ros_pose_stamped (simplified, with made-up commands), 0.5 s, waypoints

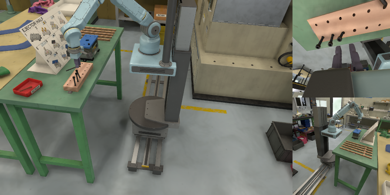R 453 425 941, 0 -1 -100, -6 -100 1, 19. Base. Camera 17 1475 1597, 2 -78 -63, -100 -7 4
pose: {position: {x: 0.4526, y: 0.4251, z: 0.9412}, orientation: {x: 1.000, y: -0.031, z: 0.000, w: 0.004}}
gripper: {position: 0.0187}
base: {forward: 0.0000, left: 0.0000, turn_left: 0.000}

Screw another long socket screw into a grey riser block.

pose: {position: {x: 0.4698, y: 0.4324, z: 0.9334}, orientation: {x: 0.955, y: -0.285, z: -0.032, w: 0.071}}
gripper: {position: 0.0257}
base: {forward: 0.0000, left: 0.0001, turn_left: 0.000}
